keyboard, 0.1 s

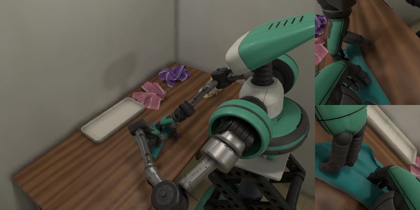R 17 911 897, 5 100 -1, -88 5 48, 87, tips 15 -4 125, 21 97 125, 4 98 125, -13 98 121, -28 97 106. L -49 883 783, -5 100 -8, -49 -10 -87, 50, tips 14 -14 124, 21 -79 125, 4 -79 125, -13 -80 122, -28 -82 109. Base. Camera 1708, -2 62 78, 100 4 0

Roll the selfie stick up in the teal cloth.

R> x1 L> a1 f1 w1
